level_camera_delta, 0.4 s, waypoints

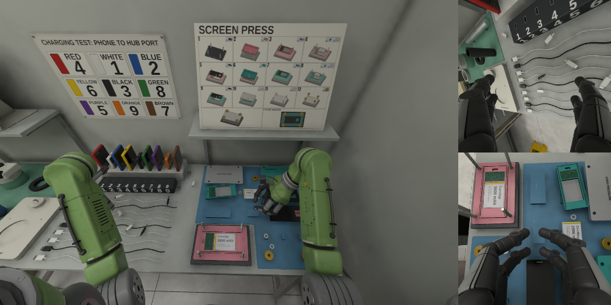R 116 564 330, -47 88 0, 1 1 100, 14, tips 18 -15 146, 18 14 146, -18 15 146, -18 -15 146. L -489 522 320, -46 86 21, 81 51 -29, 126, tips 18 74 147, 18 -74 146, -18 -74 146, -18 74 147. Base. Camera 653, 0 67 74, 100 0 0

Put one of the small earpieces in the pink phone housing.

R647529518501501494501t500499500i500501500m500501500r500499500 L500500500t500500500i500500500m500500500r500500500
